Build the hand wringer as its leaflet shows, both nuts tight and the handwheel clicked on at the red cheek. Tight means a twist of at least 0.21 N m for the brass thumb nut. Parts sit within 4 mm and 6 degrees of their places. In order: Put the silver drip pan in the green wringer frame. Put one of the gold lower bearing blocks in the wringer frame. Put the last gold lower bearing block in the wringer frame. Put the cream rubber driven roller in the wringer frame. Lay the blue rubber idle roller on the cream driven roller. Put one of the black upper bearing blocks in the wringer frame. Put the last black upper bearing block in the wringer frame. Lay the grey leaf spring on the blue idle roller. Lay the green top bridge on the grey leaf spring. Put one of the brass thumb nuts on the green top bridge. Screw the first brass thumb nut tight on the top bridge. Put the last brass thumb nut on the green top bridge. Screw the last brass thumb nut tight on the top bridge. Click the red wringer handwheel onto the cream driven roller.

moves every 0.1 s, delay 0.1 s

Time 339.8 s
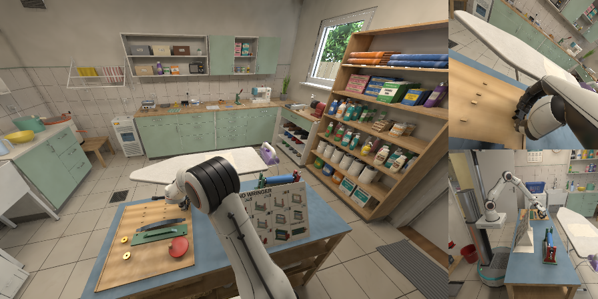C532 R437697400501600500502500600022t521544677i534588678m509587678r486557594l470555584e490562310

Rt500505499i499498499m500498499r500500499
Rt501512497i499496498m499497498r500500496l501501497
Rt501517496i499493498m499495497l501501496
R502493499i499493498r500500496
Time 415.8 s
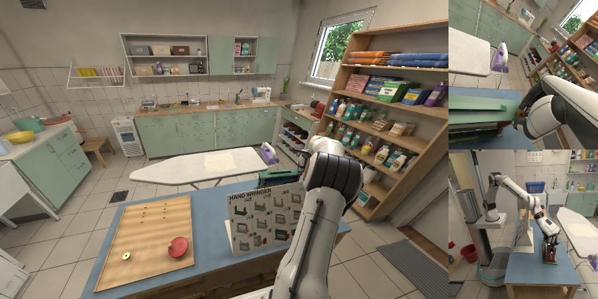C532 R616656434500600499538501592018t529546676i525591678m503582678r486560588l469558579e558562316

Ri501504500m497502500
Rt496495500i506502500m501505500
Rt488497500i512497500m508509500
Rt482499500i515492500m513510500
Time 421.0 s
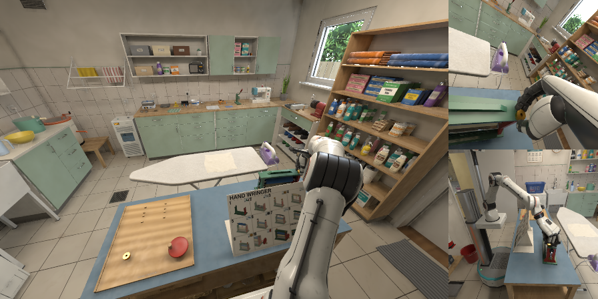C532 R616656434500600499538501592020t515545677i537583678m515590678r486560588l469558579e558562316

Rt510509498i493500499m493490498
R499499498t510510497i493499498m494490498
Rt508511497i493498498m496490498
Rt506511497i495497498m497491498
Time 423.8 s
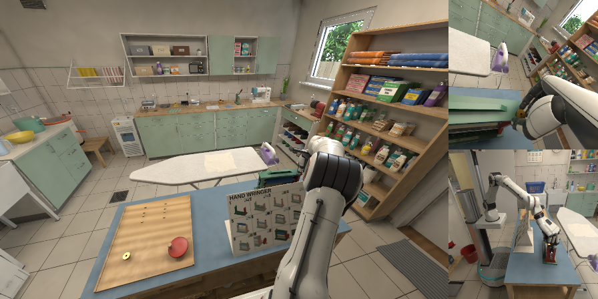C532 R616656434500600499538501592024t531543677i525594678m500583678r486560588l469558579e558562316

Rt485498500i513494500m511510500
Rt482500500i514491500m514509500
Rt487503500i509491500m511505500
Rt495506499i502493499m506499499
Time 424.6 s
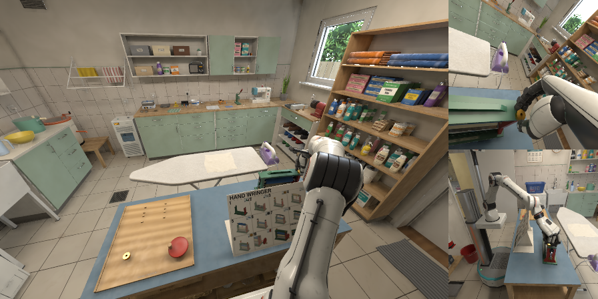C532 R616656434500600499538501592019t512546677i539581678m517591679r486560588l469558579e558562316

Rt507507498i496499499m496493498
Rt509508498i495500499m494492498
Rt510508498i493500499m493491498
Rt510509498i493500499m493490498
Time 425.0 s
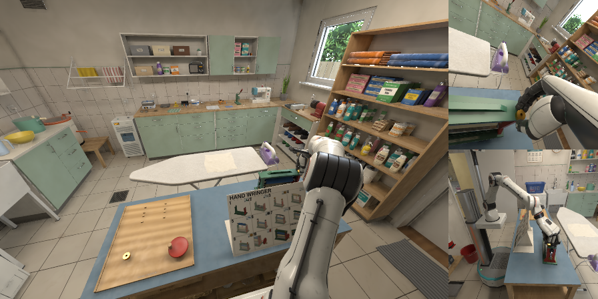C532 R616656434500600499538501592021t517545677i535585678m512590679r486560588l469558579e558562316

Rt509510497i493498498m494489498
Rt508510497i494497498m496490498
Rt506510497i495496498m498491498
Rt504500500i497502500m497498500
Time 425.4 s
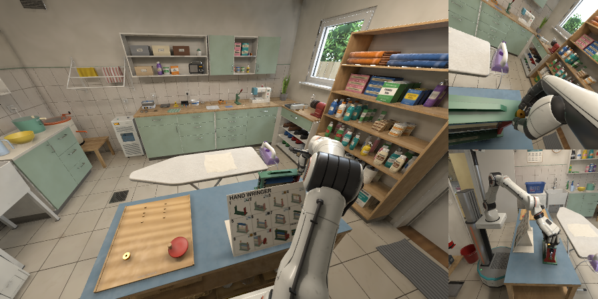C532 R616656434500600499538501592019t528546676i526590678m504583678r486560588l469558579e558562316

Rt503496500i499504500m495501500
R498499499t501495500i501504500m496502500
Rt496495500i506502500m501506500
Rt488497500i512497500m508509500
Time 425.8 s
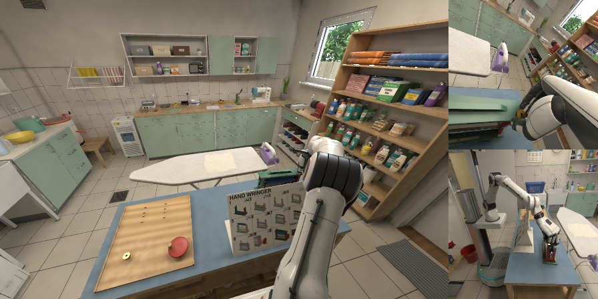C532 R616656434500600499538501592025t531542676i525594678m499583678r486560588l469558579e558562316

Rt482500500i515492500m514510500
Rt484501500i512491500m513507500
Rt492505499i505492499m508501499
Rt499509499i498493499m503496499
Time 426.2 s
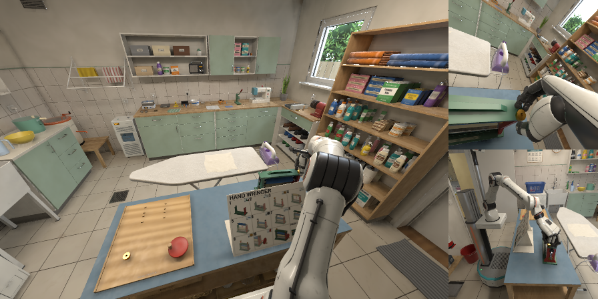C532 R616656434500600499538501592028t512541676i542586678m514594678r486560588l469558579e558562316

Rt503512499i495493499m500493499
Rt505509499m499493499
Rt506508499i497498500m499493499
Rt507508498i496499499m497493498
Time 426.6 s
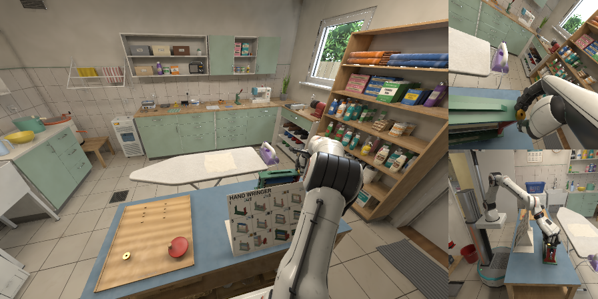C532 R616656434500600499538501592019t513546677i539581678m516591678r486560588l469558579e558562316

Rt508508498i495500499m495492498
Rt509508498i494500499m493492498
Rt510509498i493500499m493490498
Rt510510497i493499498m494490498
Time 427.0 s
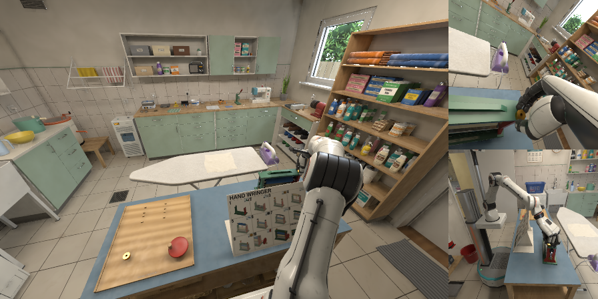C532 R616656434500600499538501592022t519545677i534586678m510589678r486560588l469558579e558562316

Rt509510497i493498498m496490498
Rt506511497i494497498m497491498
Rt504501500i497501500m497496500
Rt503498500i499503500m496500500
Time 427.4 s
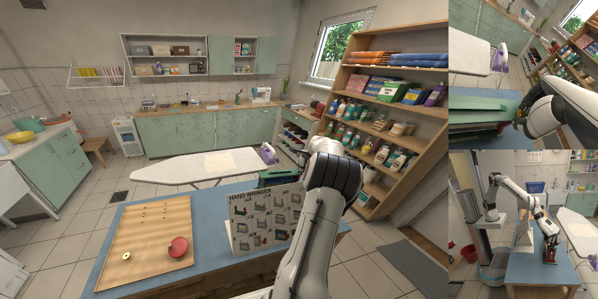C532 R616656434500600499538501592019t529546676i525591678m504582678r486560588l469558579e558562316

Rt503496500i501504500m496502500
Rt499496500i504503500m499504500
Rt491496500i509499500m505508500
Rt483498500i514494500m512510500
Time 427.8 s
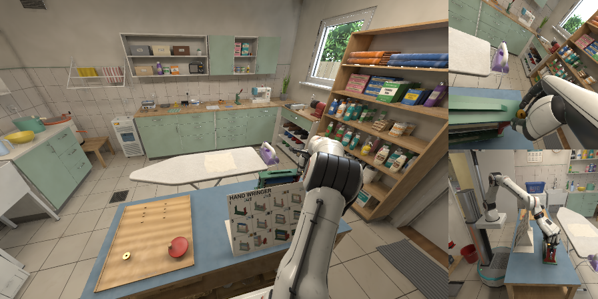C532 R616656434500600499538501592026t530542677i527594678m500585678r486560588l469558579e558562316

Rt482500500i514491500m514509500
Rt488503500i508491500m510504500
Rt497507499i501493499m505497499
Rt502511499i496493499m501493499
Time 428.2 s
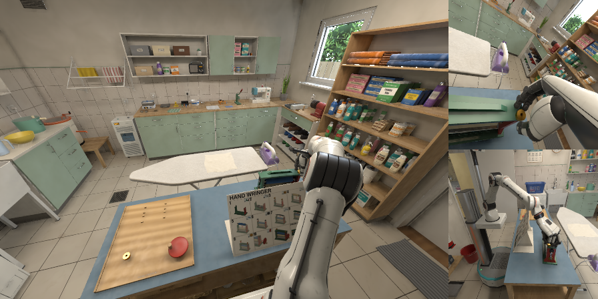C532 R616656434500600499538501592026t511542677i543585678m515594678r486560588l469558579e558562316

Rt504511499i495494499m500492499
Rt506508499i496497500
Rt506508498i496499499m498493498
Rt508508498i496499499m495493498
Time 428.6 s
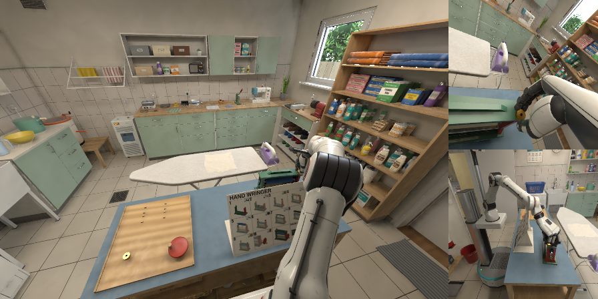C532 R616656434500600499538501592019t513546677i539582678m517591679r486560588l469558579e558562316

Rt509508498i495500499m493492498
Rt510508498i494500499m493491498
Rt510509497i492500498m494490498
Rt509510497i492498498m495489498
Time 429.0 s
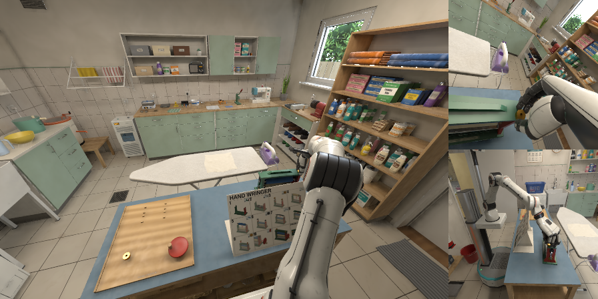C532 R616656434500600499538501592022t521545677i533587678m509588679r486560588l469558579e558562316

Rt508511497i493497498m496490498
Ri496496499m498491498
Rt503499500i499502500m497499500
Rt503496500i500505500m496502500
